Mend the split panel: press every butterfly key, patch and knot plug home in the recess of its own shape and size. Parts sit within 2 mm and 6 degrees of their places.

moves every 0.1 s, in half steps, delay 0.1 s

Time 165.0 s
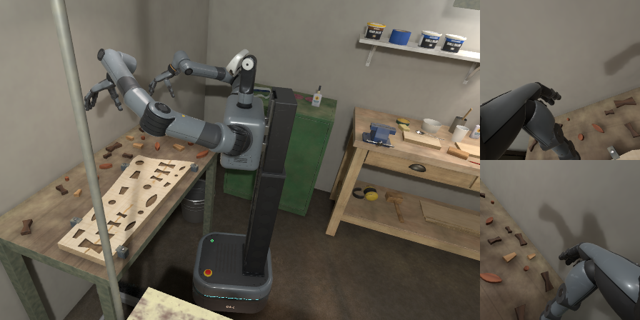C533 R409658640500600500400500501096t517487622i529606624m506607625r482607621e512640676 L372641543500600500600500498096t517513622i529394623m506393625r482393621e444611469

hold
R500496500 L500496500
R500488500e500488500 L500488500e500488500
R500476500e500476500 L500476500e500476500
R502466499e500466500 L502466499e500466500
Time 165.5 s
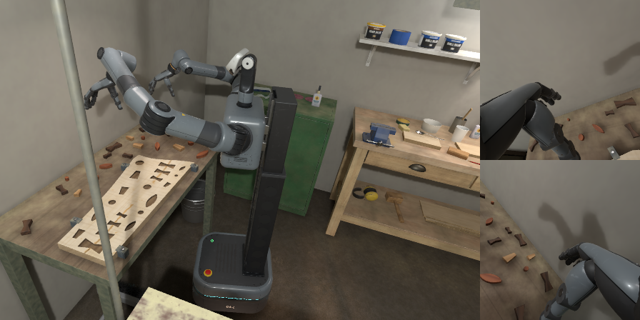C533 R409656640500600500400500501096t517487622i529606624m506607625r482607621e512639676 L372638543501600500600499498096t517513622i529394623m506393625r482393621e444610469

R502458499e500460500 L502458499e500460500
R500448500e498454501 L500448500e501454502
R500450500e498454501 L500450500e501454502
R500454500e500456500 L500454500e500456500
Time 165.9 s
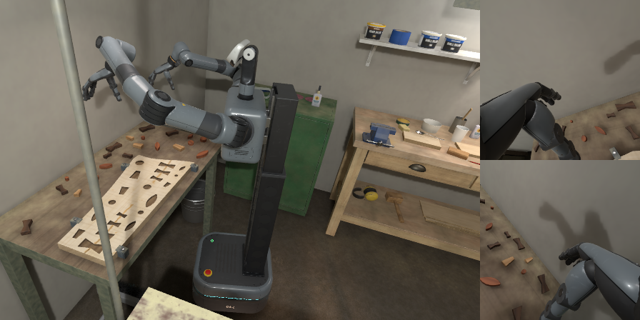C533 R409646640500600500400500501096t517487622i529606624m506607625r482607621e512630676 L372628543500600500600500498096t517513622i529394623m506393625r482393621e444602469

R500458500e500456500 L500458500e500458500
R500458500e500458500 L500458500e500458500
R500458500e500458500 L500458500e500458500
R500458500e500458500 L500458500e500458500
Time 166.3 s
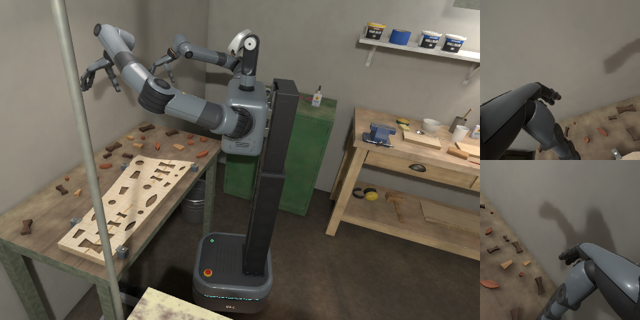C533 R409636640500600500400500501096t517487622i529606624m506607625r482607621e512620676 L372619543501600500600499498096t517513622i529394623m506393625r482393621e444592469

R500458500e500458500 L502458499e500460500
R502462499e500462500 L502462499e499462498
R502458499e500460500 L500460500e500458500
R499458498e500458500 L500460500e500458500
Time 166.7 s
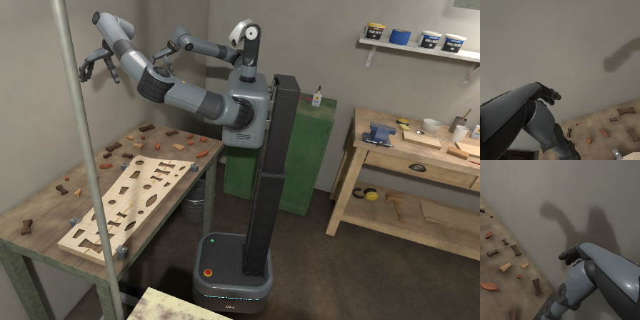C533 R409627640500600500400500501096t517487622i529606624m506607625r482607621e512611676 L372610543501600500600499498096t517513622i529394623m506393625r482393621e444583469

R500460500e500458500 L500458500e500458500
R500458500e500458500 L499458498e500458500
R500458500e500458500 L500458500e500458500
R500460500e500460500 L500460500e500460500
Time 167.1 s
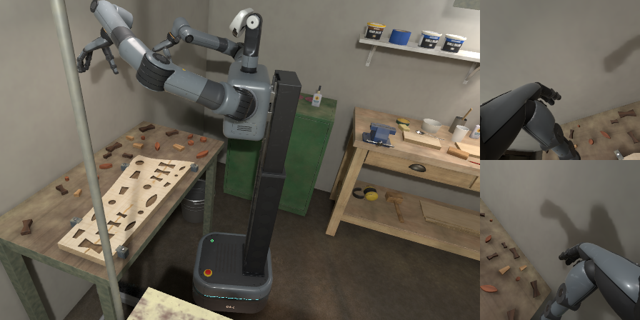C533 R409618640500600500400500501096t517487622i529606624m506607625r482607621e512602676 L372600543501600500600499498096t517513622i529394623m506393625r482393621e444573469

R500466500e502462499 L500466500e499462498
R500476500e502468501 L500476500e499468496
R500488500e502482499 L502486499e499482496
Le500494500
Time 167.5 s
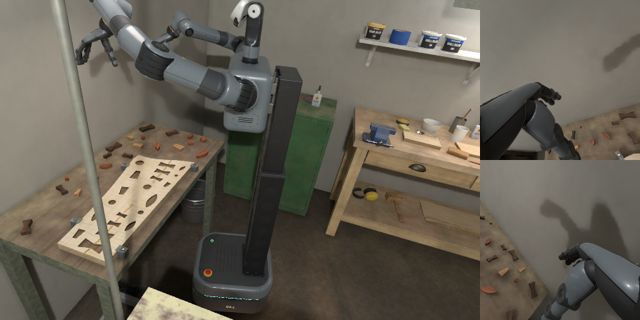C533 R409611640500600500400500501096t517487622i529606624m506607625r482607621e512593676 L372594543500600500600500498096t517513622i529394623m506393625r482393621e444565469

L500500500
hold
hold
hold
B497500504
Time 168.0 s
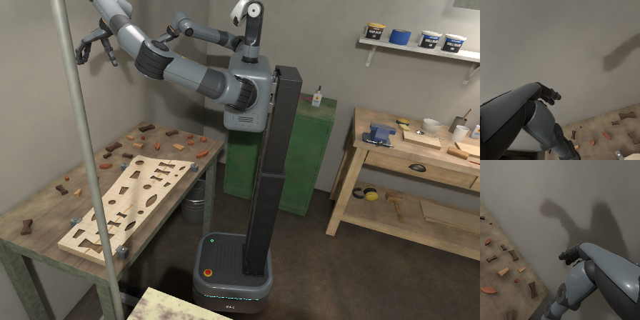C533 R409612640500600500400500501096t517487622i529606624m506607625r482607621e512593676 L372594543501600500600499498096t517513622i529394623m506393625r482393621e444565469

B489500516
B477499534
R509494494 L509494494 B466498551
B459498561
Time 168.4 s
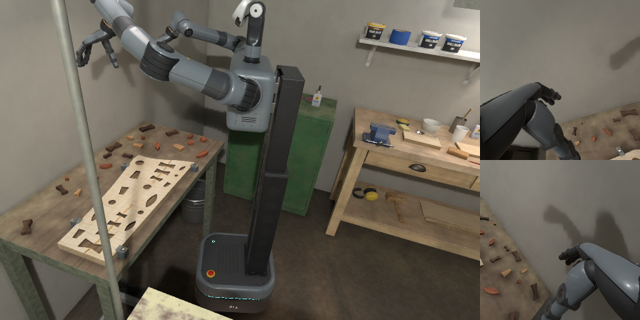C533 R408612635500600500400500497096t517487622i529606623m506607625r482607621e511593675 L376595536501600499600499502096t517513622i529394623m506393625r482393621e452565465

R513492491 L514492489 B455497565
B455497565
R496502504 B458498559
B466498546
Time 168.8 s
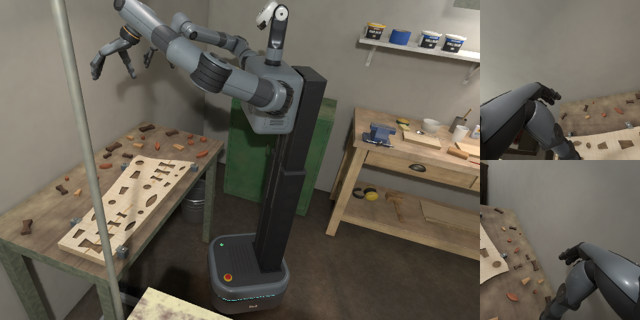C533 R415611609499600500403499477096t517487622i529606623m506607625r482607621e505592671 L403593505500600500597500522096t517513622i529394623m506393625r482393621e490565452

R494504506 L492502508 B476499533
R494502504 B488499517
R494502502 L490504501
R492504501
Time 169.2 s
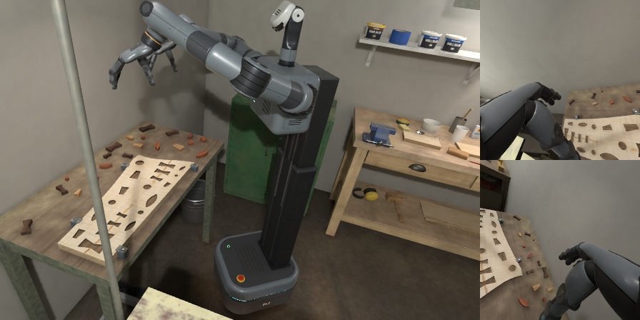C533 R421611598499600500406499466096t517487622i529606623m506607625r482607621e503592668 L420593494500600500595500533096t517513622i529394623m506393625r482393621e512565449

L492504501
hold
hold
hold
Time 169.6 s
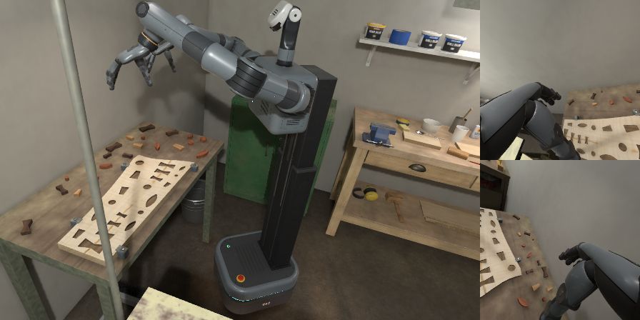C533 R419612598500600500406500467096t517487622i529606623m506607625r482607621e503593668 L417594494501600500595499532096t517513622i529394623m506393625r482393621e511565449

hold
hold
hold
hold
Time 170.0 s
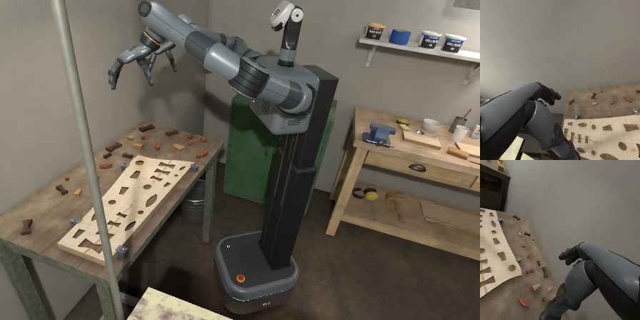C533 R420611598500600500406500467096t517487622i529606623m506607625r482607621e503593668 L418594494500600500595500532096t517513622i529394623m506393625r482393621e511565449

hold
Rr501490501
Rr504458495
Rr505436468
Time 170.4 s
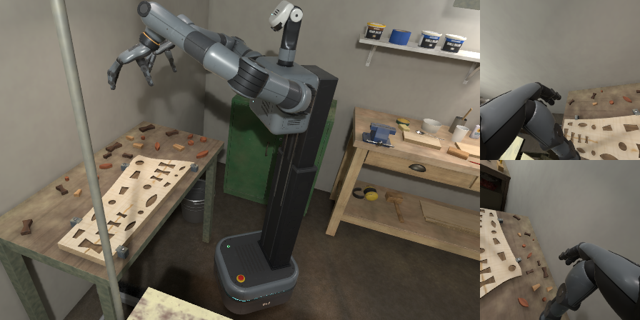C533 R419611598500600500406500467096t517487622i529606623m506607625r482605621e503593668 L418594494501600500595500532096t517513622i529394623m506393625r482393621e511565449

Rr504446448
Rr501474452
Rr500495474
Rr500500492
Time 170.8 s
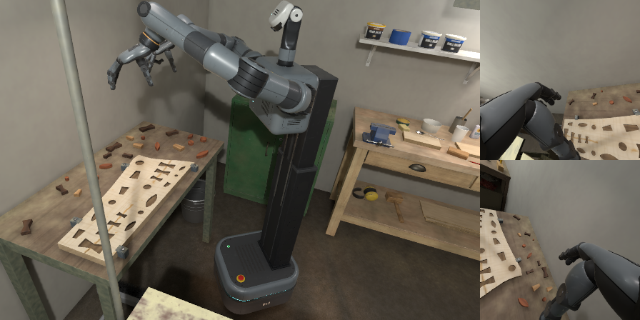C533 R419611598500600500406500467096t517487622i529606623m506607625r487540576e503593668 L418594494501600500595499532096t517513622i529394623m506393625r482393621e511565449

Rr500500497
R500512506500504500500t500506502i499494501m500494500 L509510487500498500500
R501530514500508500500t500511502i499489501m500488500 L521526465500494500500
R502548522500512500500t500512502i499489501m500488500 L532540446500490500500
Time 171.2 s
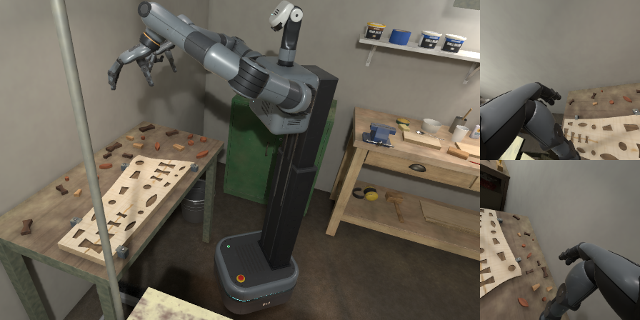C533 R419612599500600500405500468096t517488622i529605624m506606625r487540567e503594668 L419595493501600500594500533096t517513622i529394623m506393625r482393621e512565448

R502562528500518500500t500512500i499488500m500488500 L541550433500488500500
R502568532500522500500t500510500i499488500m500488500 L545556425500486500500
R504572534500522500500t500509500i499489500m500488500 L548558423500484500500
R501574536500524500500t500511500i499489500m500488500 L549558427500484500500
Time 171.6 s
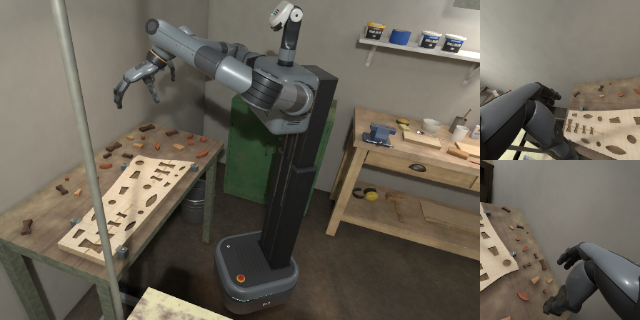C533 R419625605500600500402500480070t517503624i527589625m506590625r487540567e508602670 L427605479500600500591500541096t517513622i529394623m506393625r482393621e522569438

R501576536502526500500t500511500i499488500m500488500 L551558429500484498500
R501574536502526500500t500509500i499488500m500488500e524516504 L551558431500484498500
R501574536500526500500t500509500i500495500m500495500e524514504 L553560432500482500500
R501574536500526502500t500508500i500496500m500495500e520514501 L557560434500482500500
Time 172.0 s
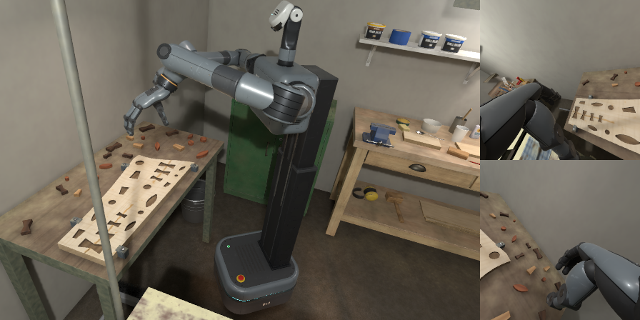C533 R420642613500600500400500499044t517515624i526575625m506575625r487540567e514608671 L438618464500600500585500552096t517513622i529394623m506393625r482393621e536573429

R501572536500528502500t500502499i500497499m500498499e516514501 L559558438500482500500
R501572536500528500500t500501500i500498500m500497500 L560560440500480498500
R501574536500528500500t500501500i500499500m500499500 L562560442500480498500
R501574536500528500500t500507499i500497500m500498500r500500499 L564560444500482500500
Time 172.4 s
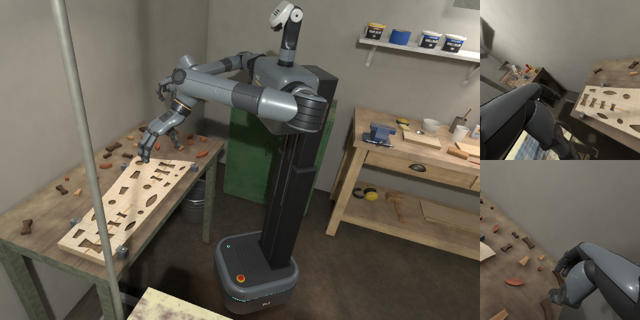C533 R420658621500600500402500520034t517520624i526570624m506571624r487540567e518611671 L451631450500600500577500564096t517513622i529394623m506393625r482393621e550575425

R501574536500528500500t500503500i500499500m500499500r500500501 L568562449500482500500
R502572534502528500500i500501500m500500501r500500501e498524494 L572562453500480500500
R502572534502526500500i500502500m500501500e497526492 L573560457500480500500
R499574536500526500500e499532490 L575560461500480498500
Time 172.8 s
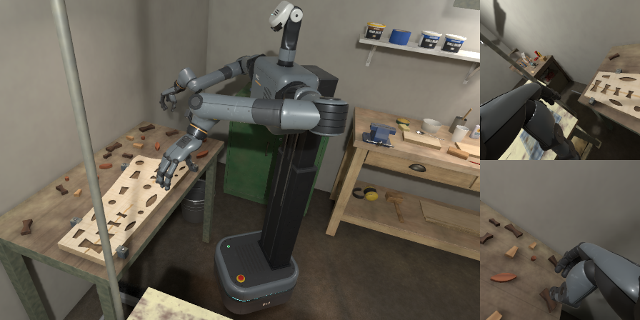C533 R420674629500600500409500541029t517524624i526569625m506570625r487540567e518617670 L466645438500600500567500575096t517513622i529394623m506393625r482393621e564576424

R501576536500526500500r500500499e501538488 L577560463500480498500
R501574536500526500500e501540486 L579562466500482500500
R502574534500524500500 L580560470500482500500
R502570534500522500500 L582558474500482500500
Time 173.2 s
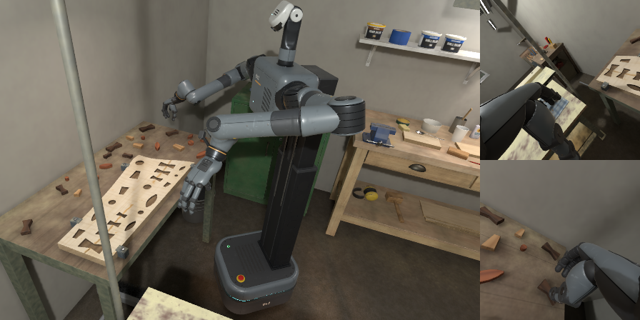C533 R420691637500600500419500558031t517523624i526571625m506571624r487540567e518625667 L483659430500600500555500583096t517513622i529394623m506393625r482393621e576575426

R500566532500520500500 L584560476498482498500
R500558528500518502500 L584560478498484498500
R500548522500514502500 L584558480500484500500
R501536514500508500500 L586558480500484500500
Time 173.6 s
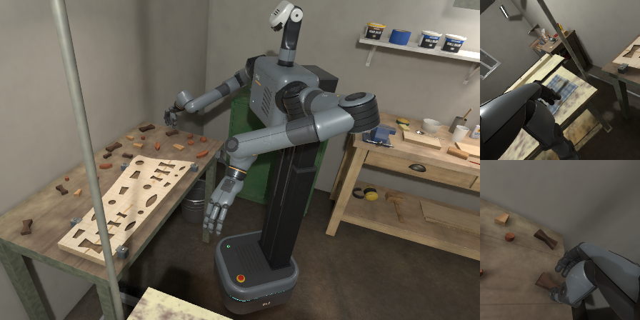C533 R420706644500600499429500571031t517523624i526571625m506571624r487540566e518633663 L502672425500600500544500590096t517513622i529394623m506393625r482393621e585573429

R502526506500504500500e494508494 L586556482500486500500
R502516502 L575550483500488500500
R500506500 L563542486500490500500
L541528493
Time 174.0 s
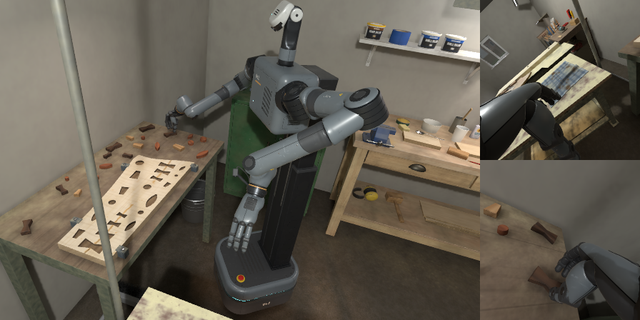C533 R420712646500600499432500573031t517523624i526571625m506571624r487540566e518636661 L520684421500600500534500594096t517513622i529394623m506393625r482393621e589571432

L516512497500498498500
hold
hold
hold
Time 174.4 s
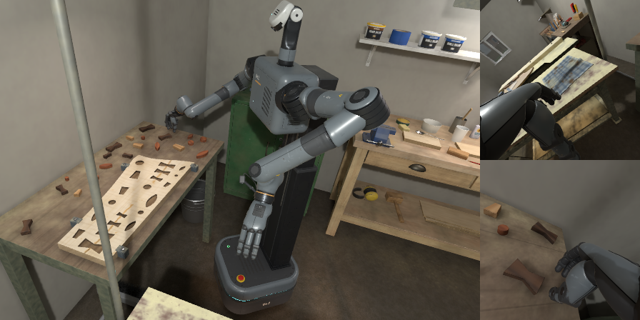C533 R420712646500600499432500573031t517523624i526571625m506571624r487540566e517636661 L526688420500600500531500595096t517513622i529394623m506393625r482393621e590571432

hold
hold
hold
R486496477
R473494454
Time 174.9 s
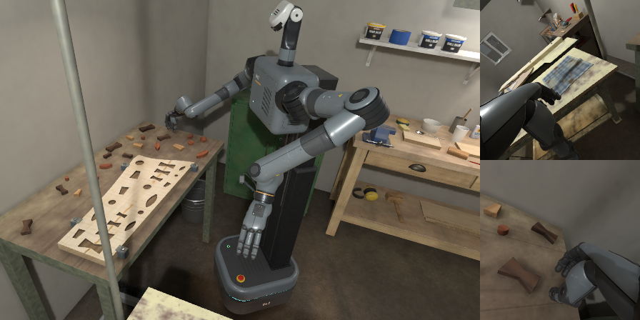C533 R420712646500600499432500573031t517523624i526571625m506571624r487540566e517636661 L526687420500600500531500595096t517513622i529394623m506393625r482393621e590571432

R466494443
R466496443502500500500
R475500456
R484502471
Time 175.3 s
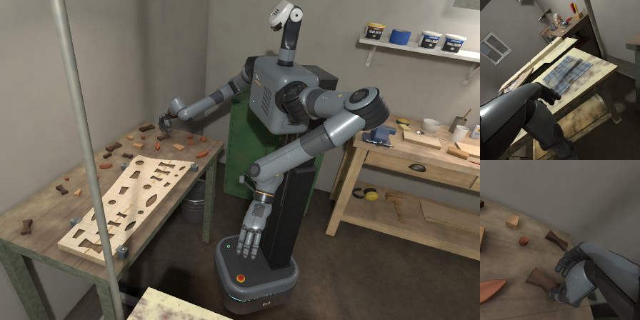C533 R412711634500600500432500573031t517523624i526571625m506571624r487540566e510641656 L526688419501600500531500595096t517513622i529394623m506393625r482393621e590571432

R493502485 L502498502
hold
hold
hold
